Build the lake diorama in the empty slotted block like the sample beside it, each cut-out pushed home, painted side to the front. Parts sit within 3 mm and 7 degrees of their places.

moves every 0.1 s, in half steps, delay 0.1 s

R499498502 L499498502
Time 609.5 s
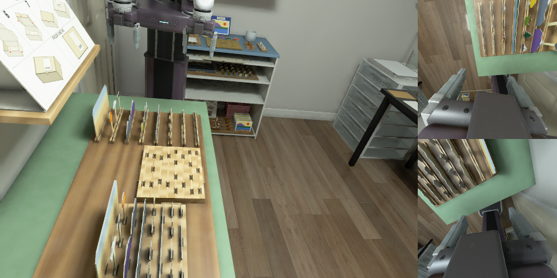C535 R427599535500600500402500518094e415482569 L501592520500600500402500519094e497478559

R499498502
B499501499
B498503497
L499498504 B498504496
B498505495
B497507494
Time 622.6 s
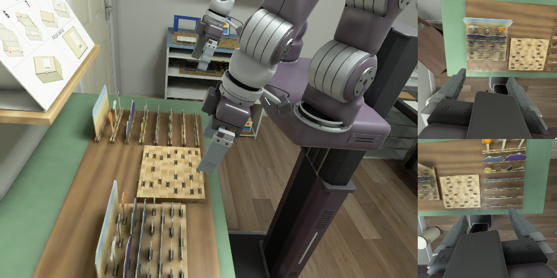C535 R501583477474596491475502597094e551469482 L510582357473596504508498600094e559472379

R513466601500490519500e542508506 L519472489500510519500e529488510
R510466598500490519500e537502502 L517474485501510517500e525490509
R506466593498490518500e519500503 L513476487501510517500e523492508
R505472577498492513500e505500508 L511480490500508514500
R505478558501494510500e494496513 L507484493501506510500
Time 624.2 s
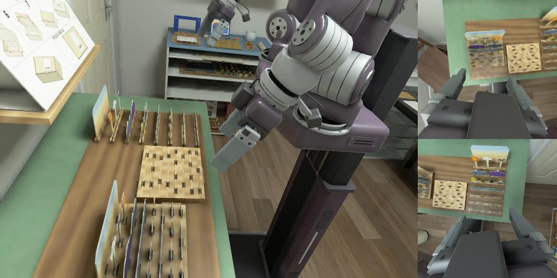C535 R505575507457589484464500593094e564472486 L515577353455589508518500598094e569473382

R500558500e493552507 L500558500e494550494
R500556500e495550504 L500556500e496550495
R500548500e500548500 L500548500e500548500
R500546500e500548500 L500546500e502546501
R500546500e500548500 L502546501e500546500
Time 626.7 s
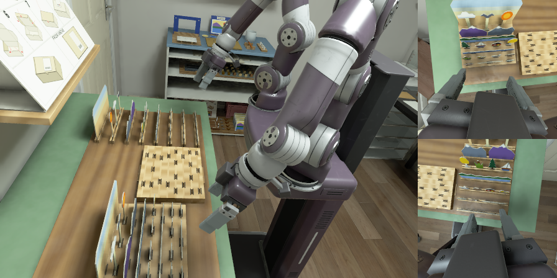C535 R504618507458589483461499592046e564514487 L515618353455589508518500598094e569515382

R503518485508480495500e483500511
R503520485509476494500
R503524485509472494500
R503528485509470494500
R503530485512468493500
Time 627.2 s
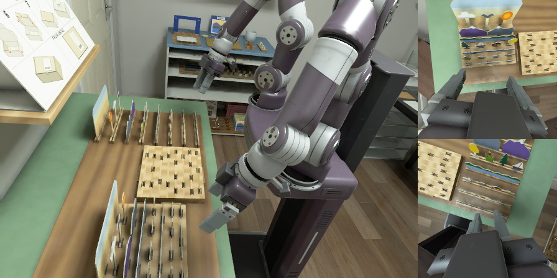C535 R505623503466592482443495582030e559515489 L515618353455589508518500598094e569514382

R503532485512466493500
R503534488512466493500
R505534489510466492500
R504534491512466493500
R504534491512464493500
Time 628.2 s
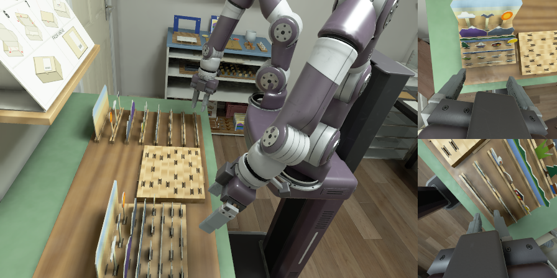C535 R506641498489599488405494532030e540522494 L515618353455589508518500598094e569514382

R504534498512466493500
R504534498512464493500
R503534499512466493500
R503532499509472494500
R502530501507480497500
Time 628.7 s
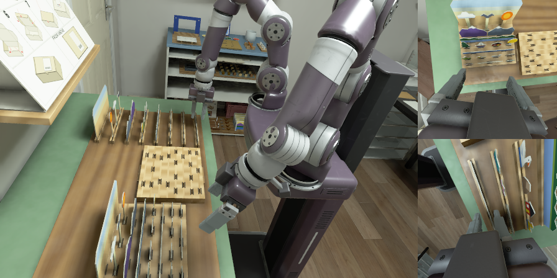C535 R507651497499600496400499501030e529527494 L515618353455589508518500598094e569514382

R502526501504488498500
R503524499
R503520499
R502518501
R500514500
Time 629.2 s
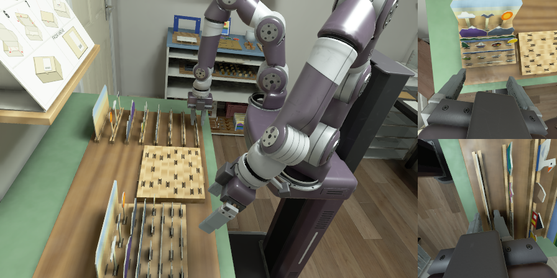C535 R508658497501600499400501490030e521532494 L515618353455589508518500598094e569514382

R500510500
R500506500
hold
hold
R502498501
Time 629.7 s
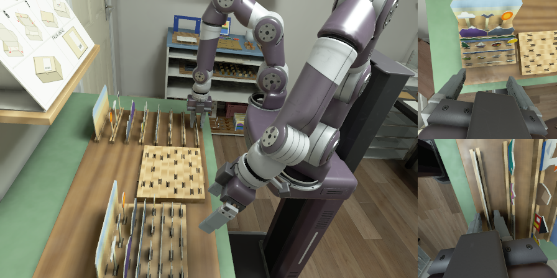C535 R507661497501600499400501490030e520535495 L515618353455589508518500598094e569514382

R502498501502500501470
hold
R501498498500500500500
hold
R503496499
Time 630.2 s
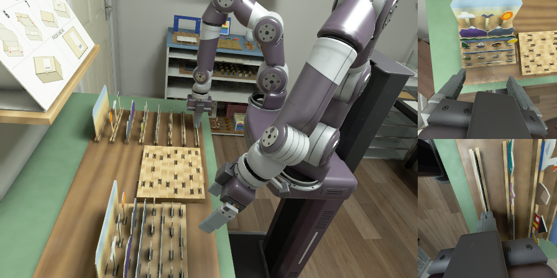C535 R507660497501600500400501490002e519534495 L515618353455589508518500598094e569514382

R503474499
R503452492
R499444461
R492450428
R487462403
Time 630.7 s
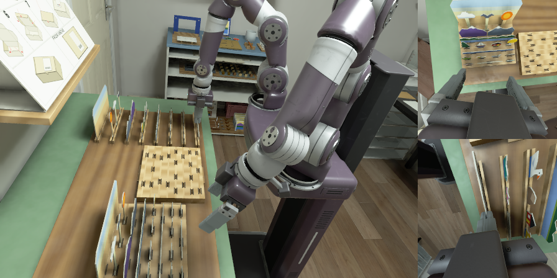C535 R507651492501600500400501491002e525528491 L515618353455589508518500598094e569514382

R486474390
R485484388497500501500
R485488388
R486492386
R486494386
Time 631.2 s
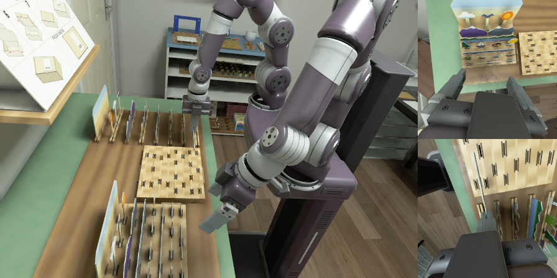C535 R503646464500600501400500491002e530524474 L515618353455589508518500598094e569514382

R486498386496500499500
R486502386
R487508389
R487514396
R492526425
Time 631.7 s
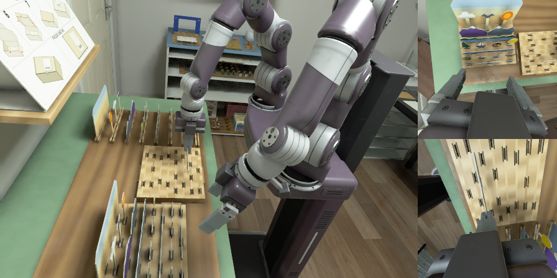C535 R500647433501600500400501491002e528530455 L515618353455589508518500598094e569514382

R495534456
R499524483
R501508496
hold
hold
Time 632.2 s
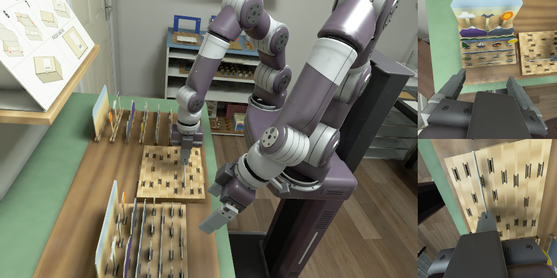C535 R499652427501600499400501491002e526534450 L515618353455589508518500598094e569514382

hold
hold
hold
R501498503
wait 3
R502506501
R503514499
R503518499
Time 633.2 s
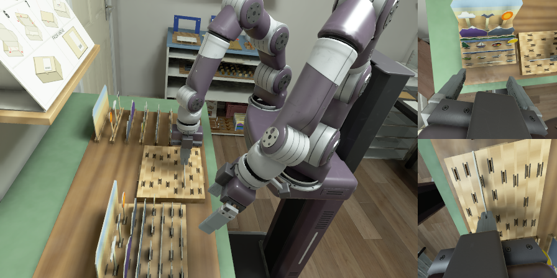C535 R499652427500600499400500491002e526534450 L515618353455589508518500598094e569514382

R500514500502500501500
R501512503
R502510501500500500500
R502510501
hold
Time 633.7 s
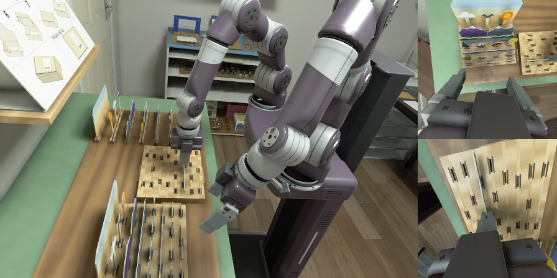C535 R499655427500600500400500491002e525536448 L515618353455589508518500598094e569514382

hold
hold
R502506501
R502512501
R502520501
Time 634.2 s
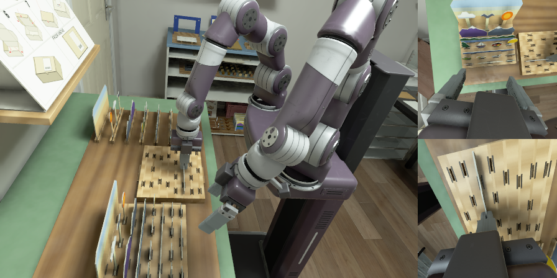C535 R499657427500600500400500491002e524538448 L515618353455589508518500598094e569514382

R502520501
R502512501
R502506501
hold
hold
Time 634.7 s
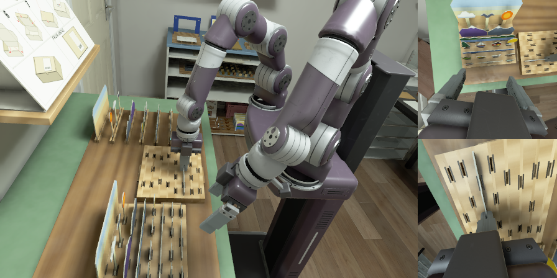C535 R499658427500600500400500491002e523539447 L515618353455589508518500598094e569514382

hold
R502506501500500500515
hold
hold
hold
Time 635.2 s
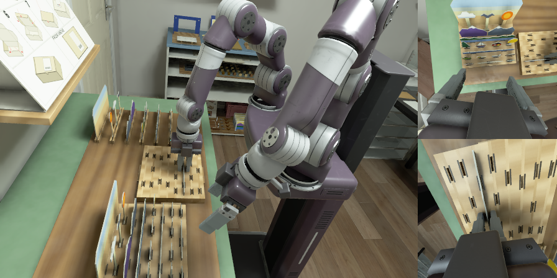C535 R499659427500600500400500491017e523539447 L515618353455589508518500598094e569514382

R501492503
R501474506
R501454517
R499452549
R496460586
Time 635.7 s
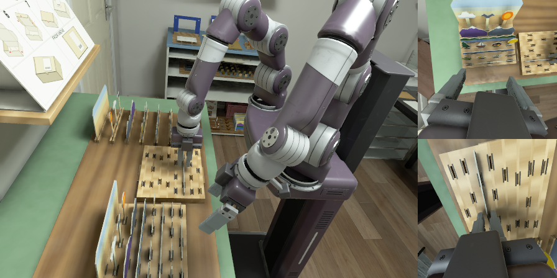C535 R499653429500600500400500491017e525536449 L515618353455589508518500598094e569514382

R494474608
R493484617
R493490617
R493494617
R494498618
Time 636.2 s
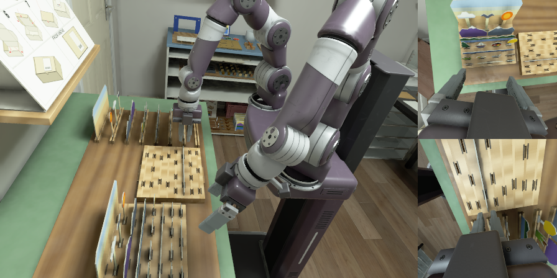C535 R496648460500600499400500491017e526528470 L515618353455589508518500598094e569514382

R494500618
R494502618
R493506617
R493512617
R493516617
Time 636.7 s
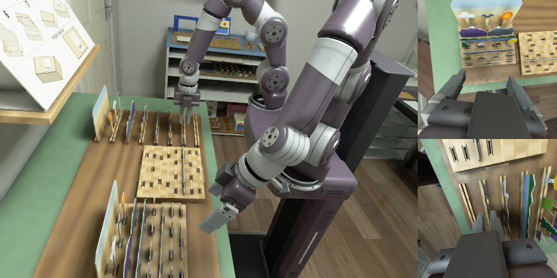C535 R494649487500600498400500491017e524528484 L515618353455589508518500598094e569514382

R493524613504500501500
R494534601
R498546565
R501548532
R502532508
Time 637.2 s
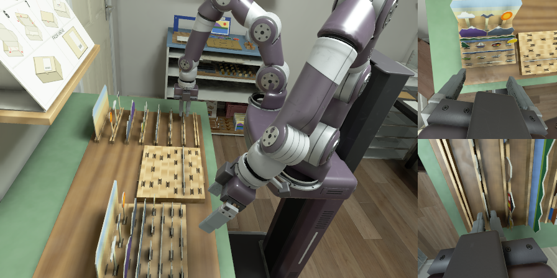C535 R493657510501600499400500491017e519534500 L515618353455589508518500598094e569514382

hold
hold
hold
hold
R500500500
R500500500500500500484
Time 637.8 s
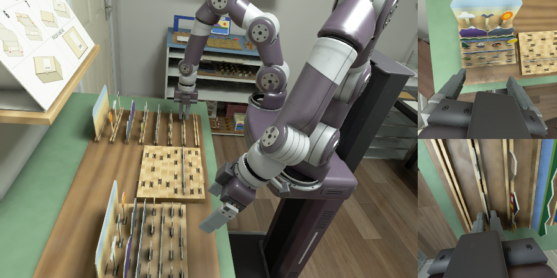C535 R493660510500600500400500491017e517538502 L515618353455589508518500598094e569514382

hold
hold
hold
R502486501
R502464501
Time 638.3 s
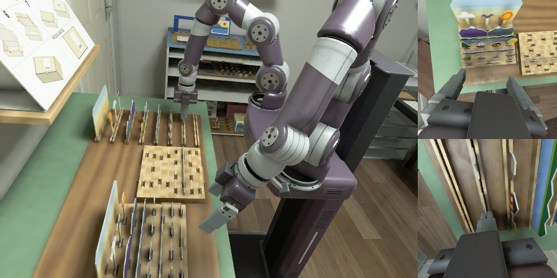C535 R493660510500600500400500491002e517538502 L515618353455589508518500598094e569514382

R504444491
R508432474
R513440447
R519460419
R523480403
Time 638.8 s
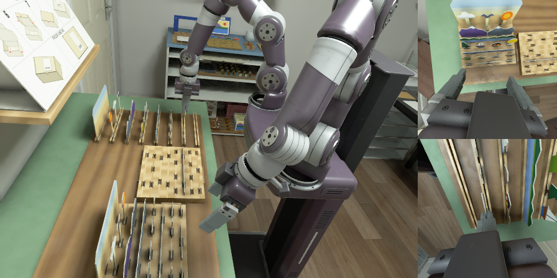C535 R494647505500600501400500491002e525528496 L515618353455589508518500598094e569514382

R525490397
R524492394
R525494392
R527496393
R526500395
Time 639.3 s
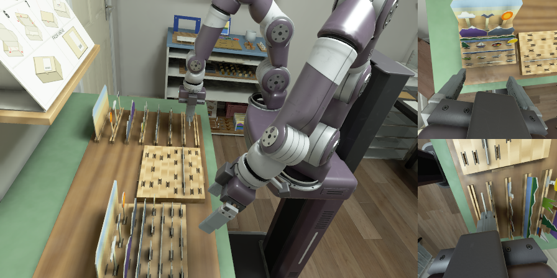C535 R500644479500600502400500491002e530524480 L515618353455589508518500598094e569514382

R524500394
R524502394
R524504394
R526506395
R525508397
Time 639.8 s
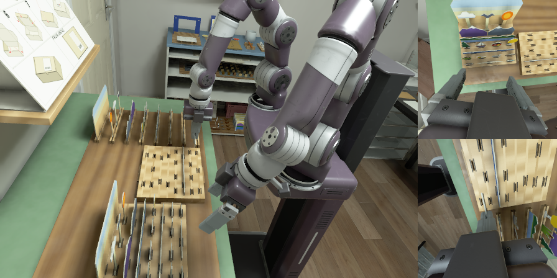C535 R506644452500600502400500491002e534524465 L515618353455589508518500598094e569514382

R524514398
R519522417
R512530448
R508528477
R503516492
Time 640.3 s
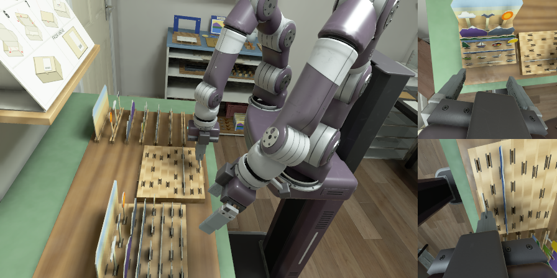C535 R511649430500600502400500491002e534529451 L515618353455589508518500598094e569514382

R503504499498500499500
hold
hold
R500508500
R500516500
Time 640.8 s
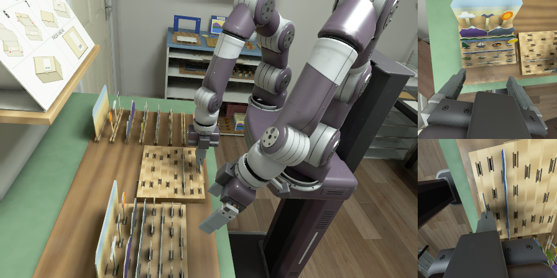C535 R511651429500600501400501491002e533531450 L515618353455589508518500598094e569514382

R502520501
R502518501
R502518501
R501518503
R501524503
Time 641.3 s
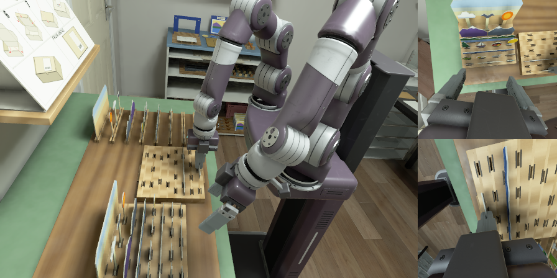C535 R511655428501600501400501491002e531534448 L515618353455589508518500598094e569514382

R502528501
R502512501
R502502501
hold
hold
R502500501500500500515
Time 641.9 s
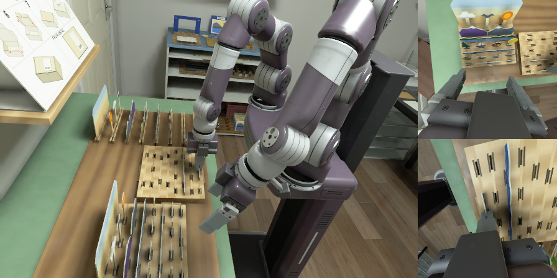C535 R511658428500600501400500491002e530536447 L515618353455589508518500598094e569514382

hold
hold
hold
R499486504
R498464506
